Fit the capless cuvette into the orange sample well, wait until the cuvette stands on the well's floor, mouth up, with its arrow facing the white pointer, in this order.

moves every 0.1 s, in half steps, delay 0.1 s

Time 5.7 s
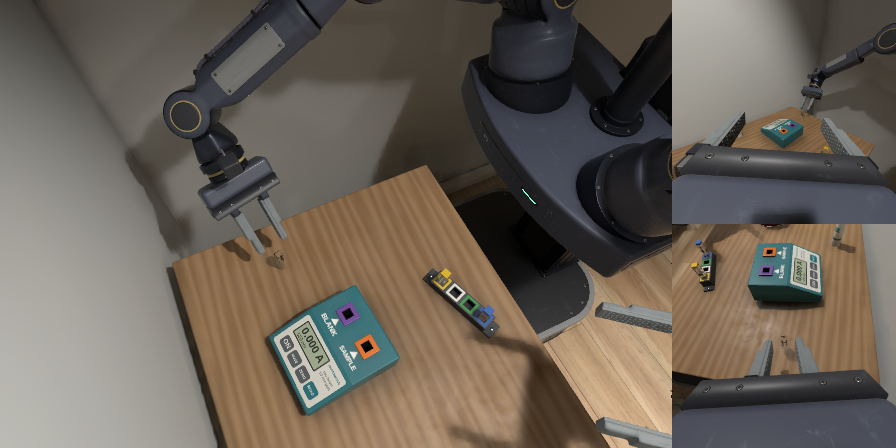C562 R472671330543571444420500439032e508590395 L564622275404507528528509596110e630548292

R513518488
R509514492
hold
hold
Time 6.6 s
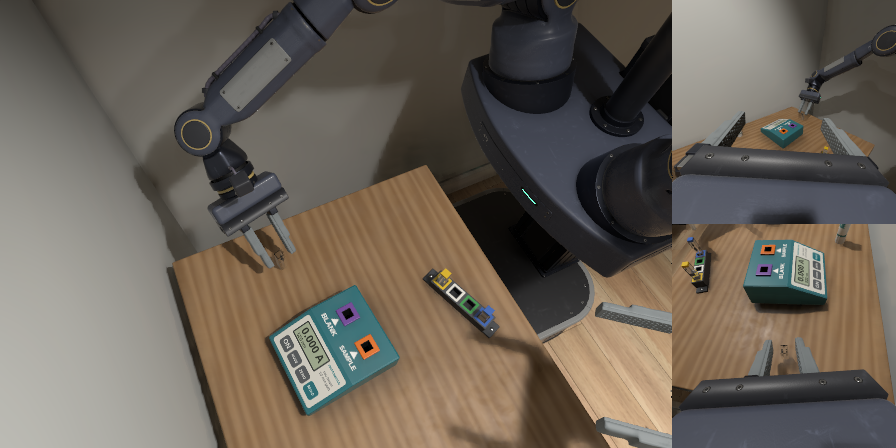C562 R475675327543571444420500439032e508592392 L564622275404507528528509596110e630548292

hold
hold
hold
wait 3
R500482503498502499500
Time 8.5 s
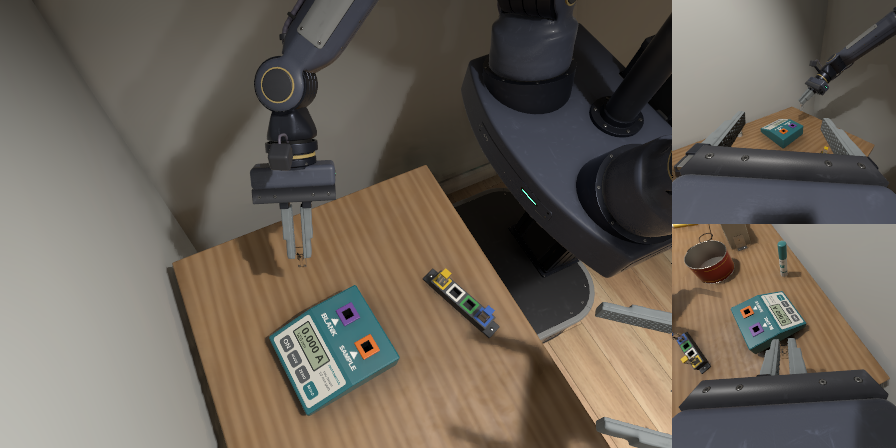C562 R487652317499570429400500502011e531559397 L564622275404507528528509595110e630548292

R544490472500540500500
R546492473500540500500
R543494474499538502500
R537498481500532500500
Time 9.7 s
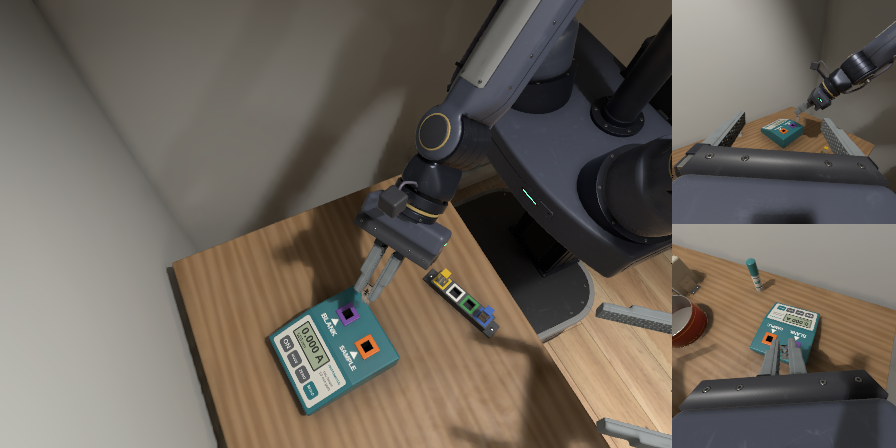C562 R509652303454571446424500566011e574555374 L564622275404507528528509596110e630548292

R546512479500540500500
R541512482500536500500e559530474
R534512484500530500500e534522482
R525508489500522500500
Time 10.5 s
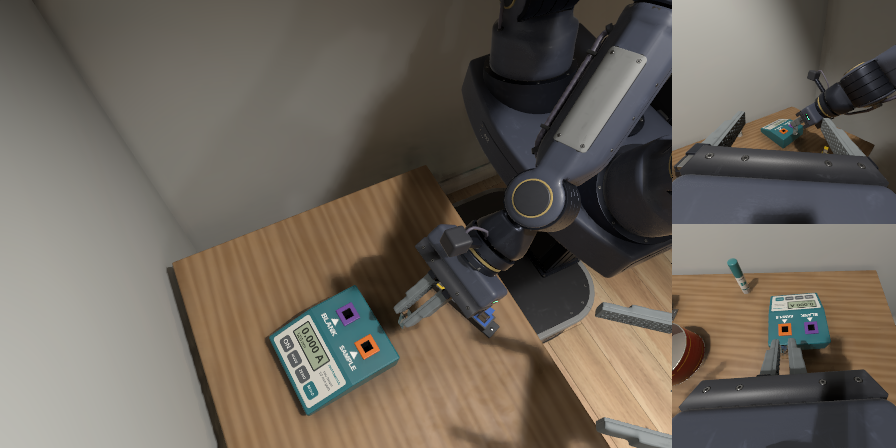C562 R520656297439571464450500587011e590563365 L564622275404507528528509596110e630548292

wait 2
R488498495500502500500
R475500487
R461502481
R456502478
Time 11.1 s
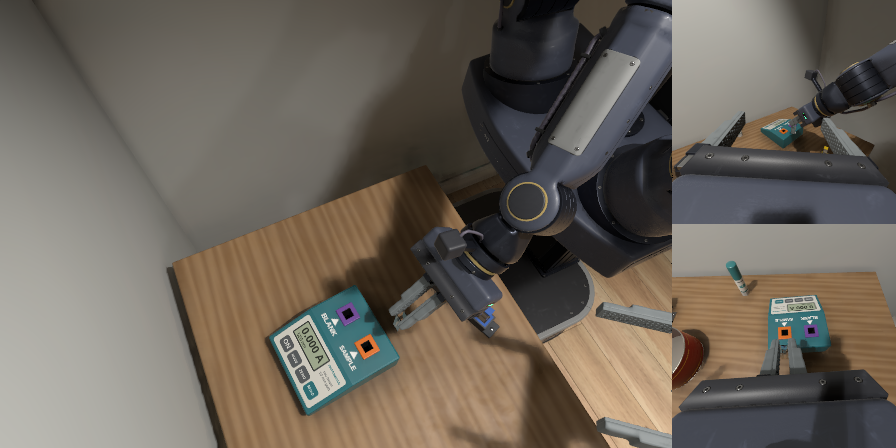C562 R517656296438571465451500587011e588564365 L564622275404507528528509596110e630548292

R457504479500502500500
R463508482
R476512488
R485512496
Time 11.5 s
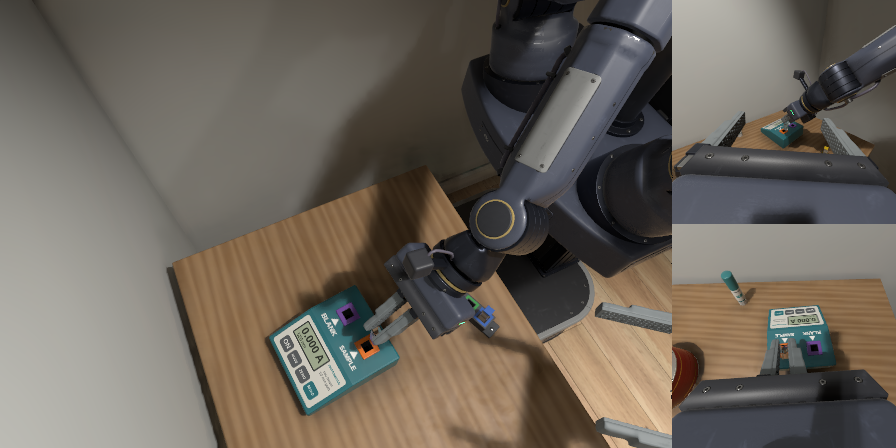C562 R508658291438571466452500588011e578567361 L564622275404507528528509596110e630548292

R496506499
hold
hold
hold
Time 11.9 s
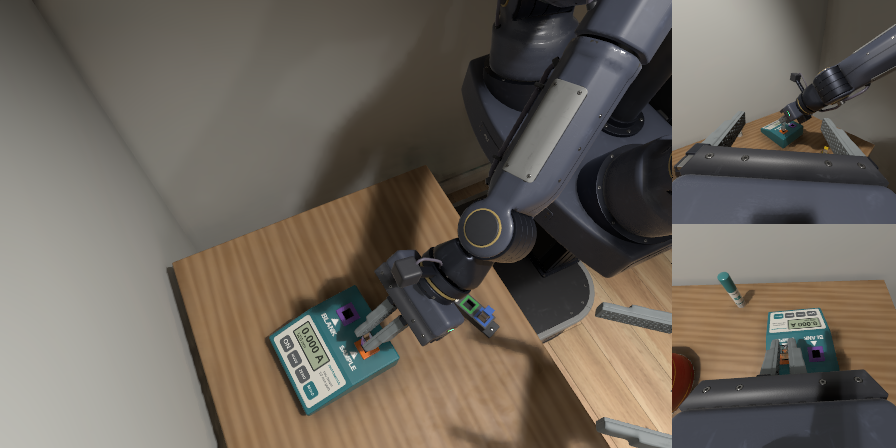C562 R507660290438571466452500587011e577568360 L564622275404507528528509596110e630548292

R500500503
R500502503
R500504503
R499502502
R502502501
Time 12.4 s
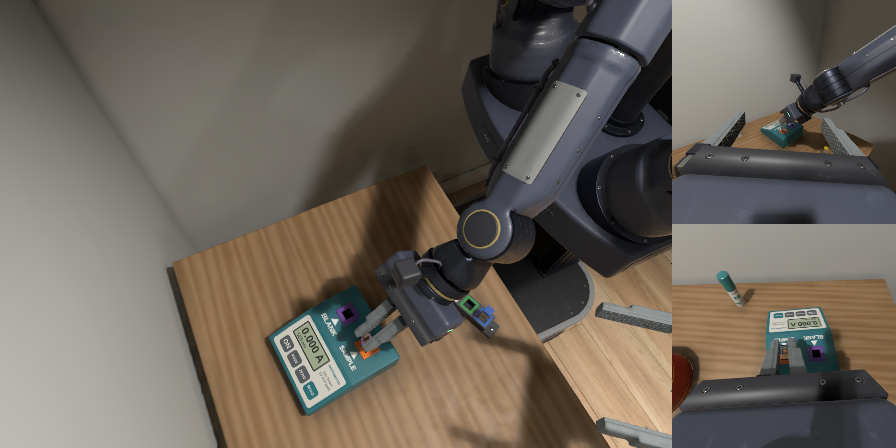C562 R506660290438571466451500587011e577569360 L564622275404507528528509596110e630548292

hold
R503502503
hold
R502502504
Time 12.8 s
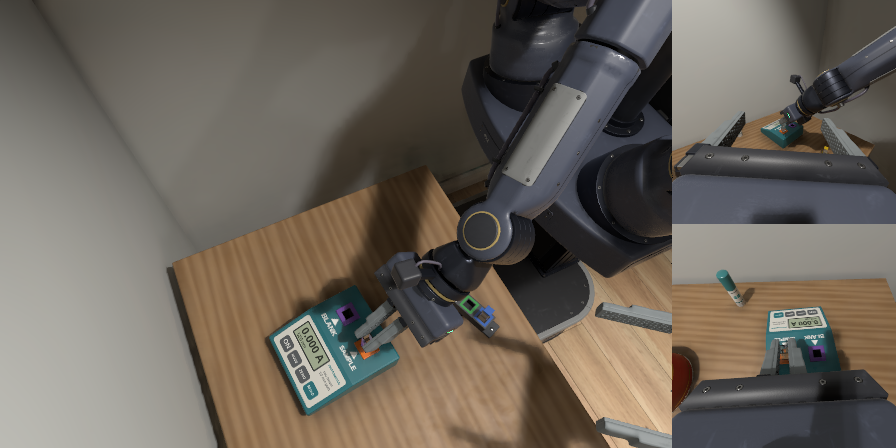C562 R507661290438571466451500587011e577569359 L564622275404507528528509596110e630548292

R499500504
R499502504
R499502502
R499502502499502502500
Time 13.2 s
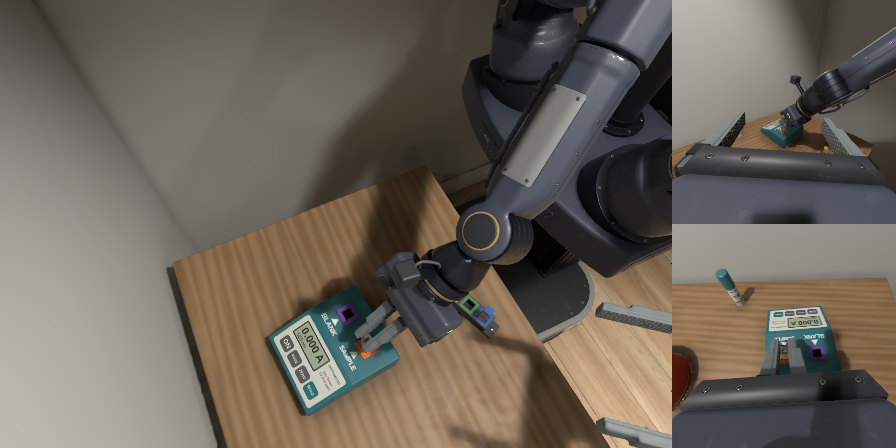C562 R507662290438571466451500587011e577569359 L564622275404507528528509596110e630548292

R502502501
R502504501
R500506503
R500508503
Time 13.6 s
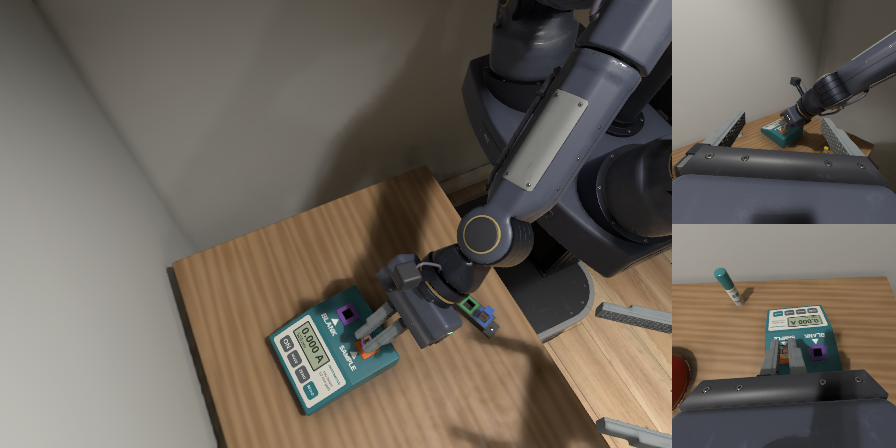C562 R507663290438570466452500588011e579571358 L564622275404507528528509596110e630548292

R500510503
R500510503
R500508503
R500510503
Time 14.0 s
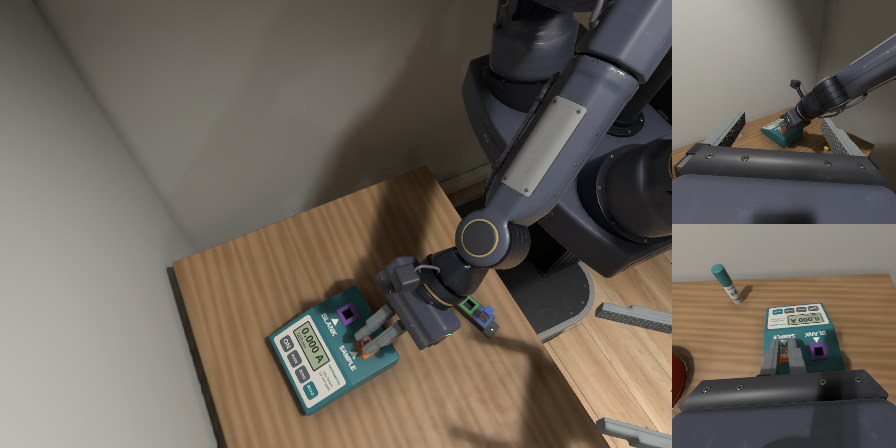C562 R507665290438570466452500588011e579572357 L564622275404507528528509596110e630548292

R500510503
R500508503
R500508503
R500510503
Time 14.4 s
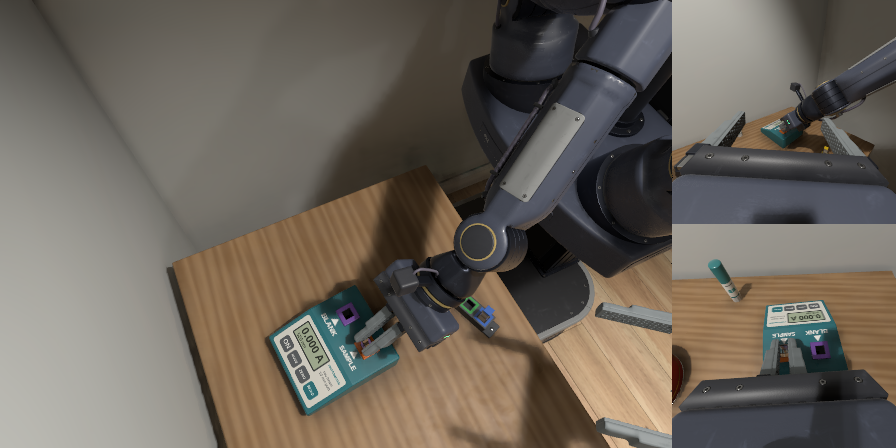C562 R507667290438570466452500588011e579574356 L564622275404507528528509596110e630548292

R500510503
R500510503
R500510503
R500508503
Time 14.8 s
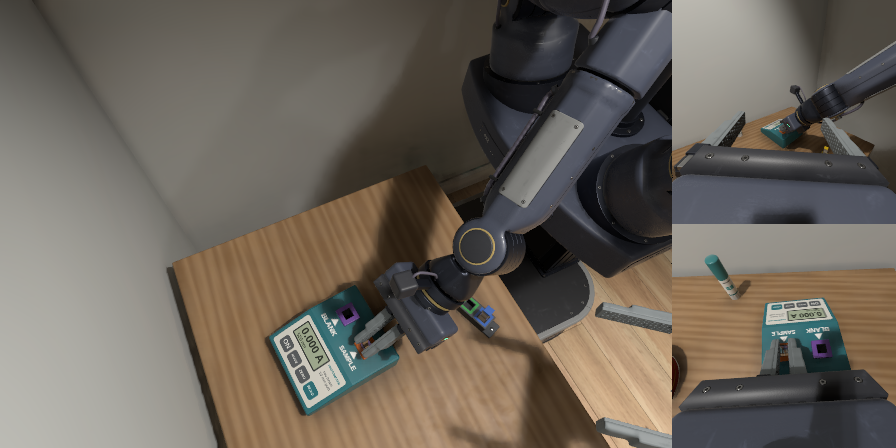C562 R506669290437570466452500588011e580575355 L564622275404507528528509596110e630548292

hold
R500498503
hold
hold
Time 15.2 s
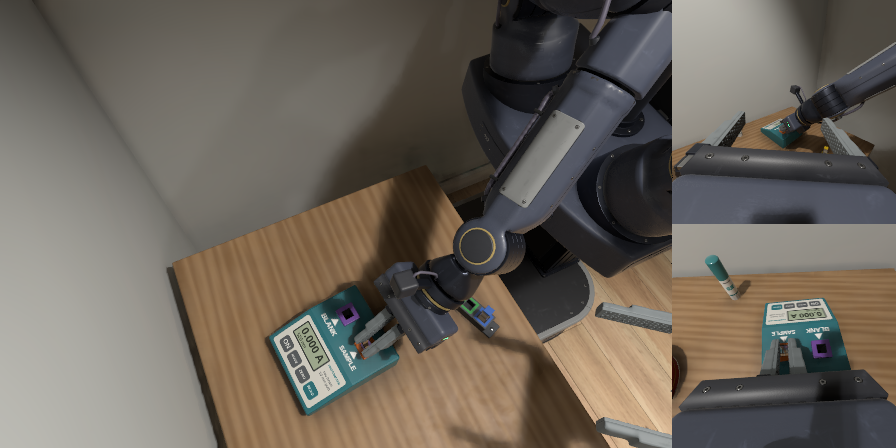C562 R507669290437570466452500588011e580575355 L564623275404507528528508596110e630548292

hold
hold
hold
R500500503500500500521
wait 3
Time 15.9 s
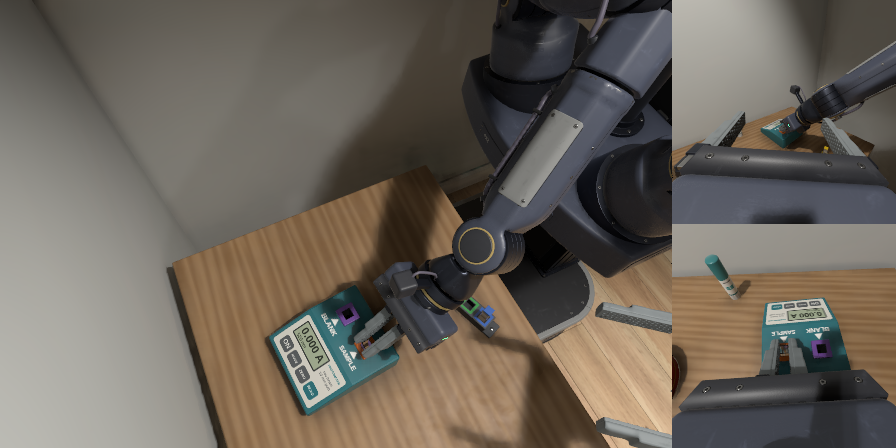C562 R506669290438570466452500588020e580575355 L564622275404507528528509596110e630548292

hold
hold
R505490504
R509474508
R518456513
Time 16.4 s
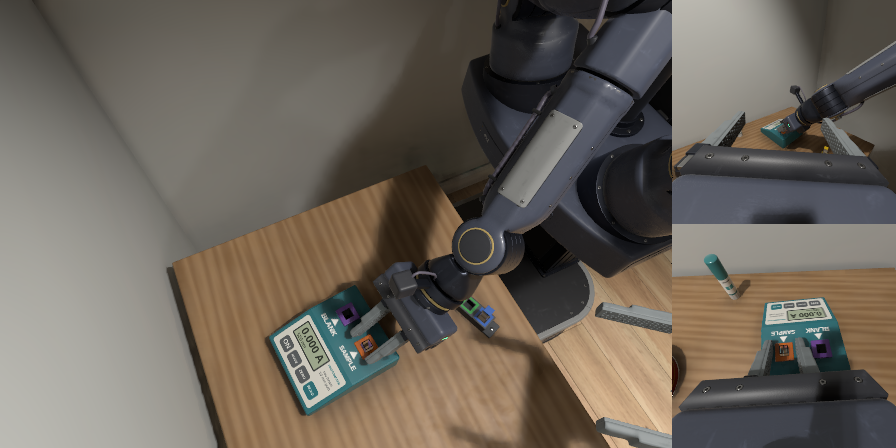C562 R507669290438570466452500588032e580575355 L564622275404507528528509596110e630548292

R530442517
R537434521500500500528
R540436524
R537444524
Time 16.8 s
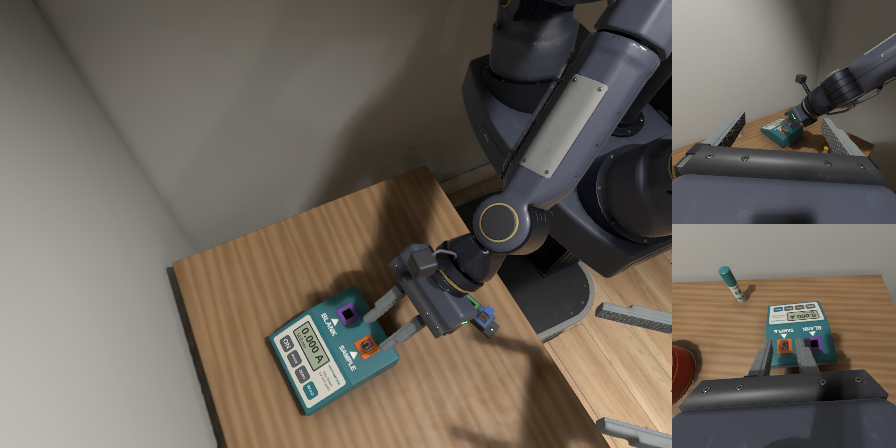C562 R512658293438570466452500588032e582566362 L564622275404507528528509596110e630548292

R530458520
R521472515
hold
R503496503
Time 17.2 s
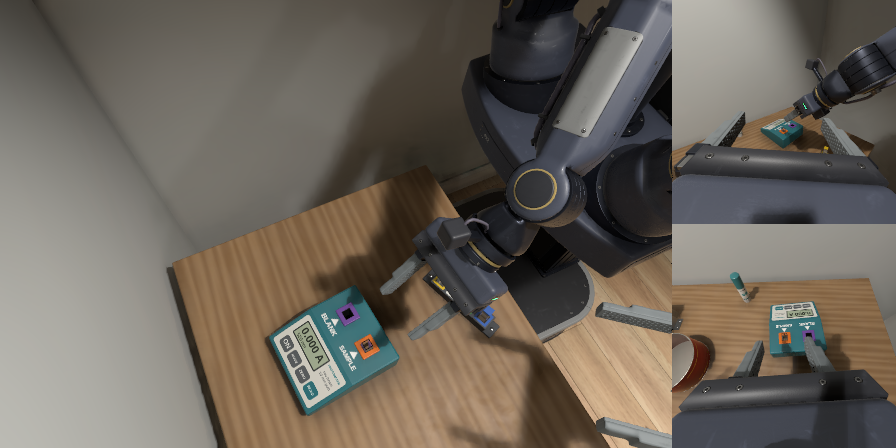C562 R518649296438570466452500588060e586558370 L564622275404507528528509596110e630548292

hold
R500498503
hold
hold
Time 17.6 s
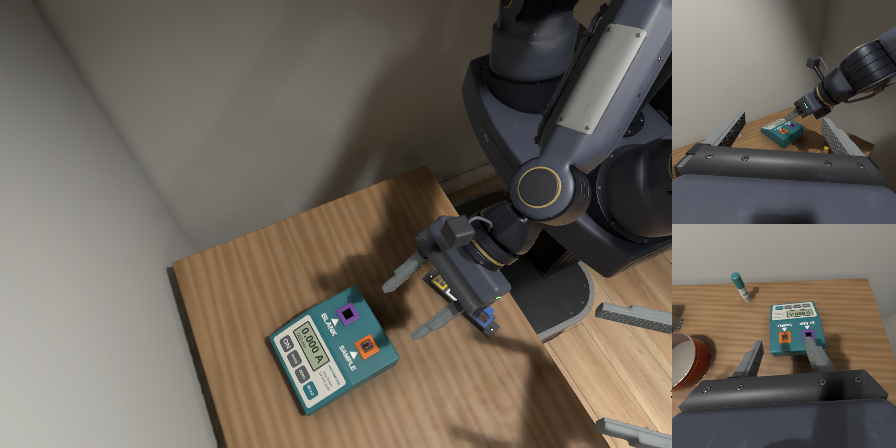C562 R518649296438570466452500588060e586558369 L564622275404507528528509596110e630548292

hold
hold
hold
hold
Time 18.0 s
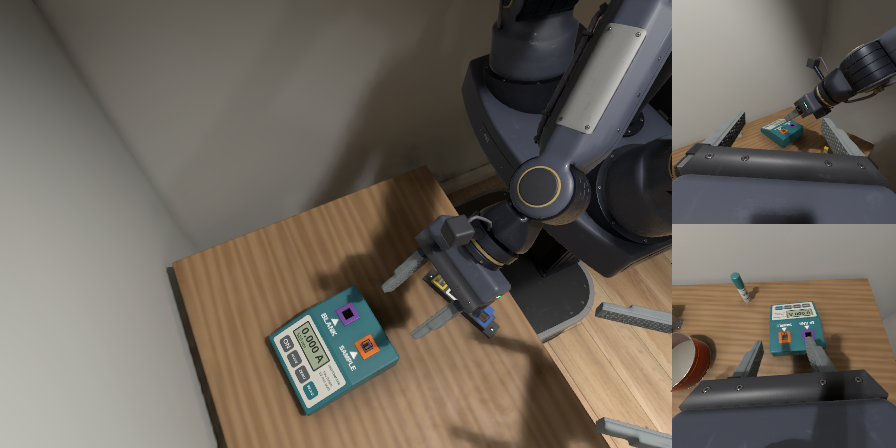C562 R518649296438570466452500588060e586558370 L564622275404507528528509596110e630548292

hold
hold
hold
hold
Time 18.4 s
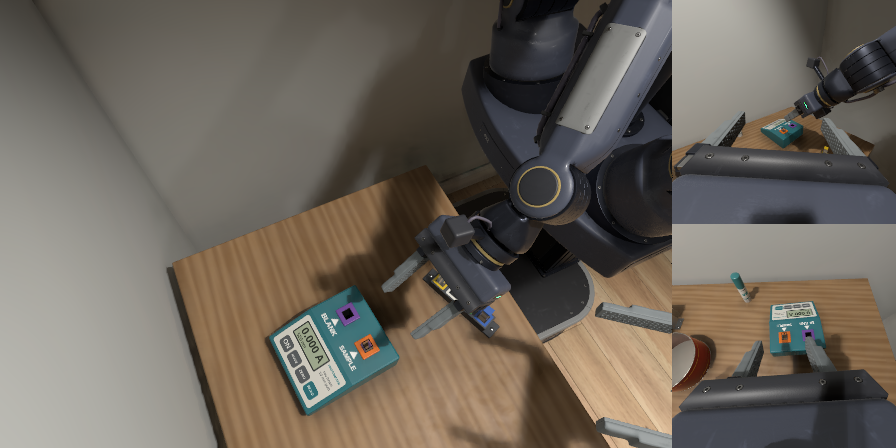C562 R518649296438570466452500588060e586558369 L564622275404507528528509596110e630548292

hold
hold
hold
hold
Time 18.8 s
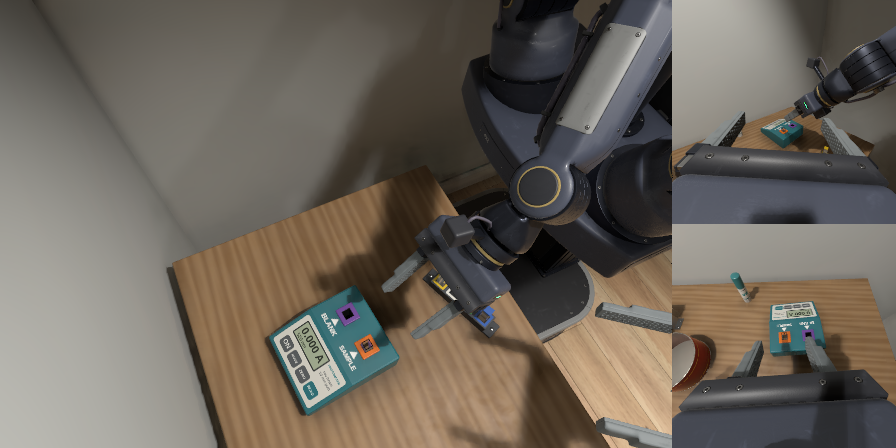C562 R518649296438570466452500588060e586558369 L564622275404507528528509596110e630548292

hold
hold
hold
hold
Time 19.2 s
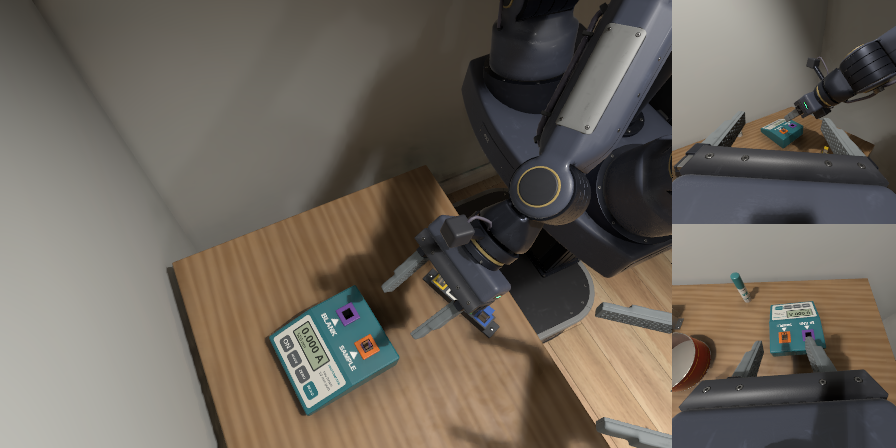C562 R518649296438570466452500588060e586558369 L564622275404507528528509596110e630548292

done
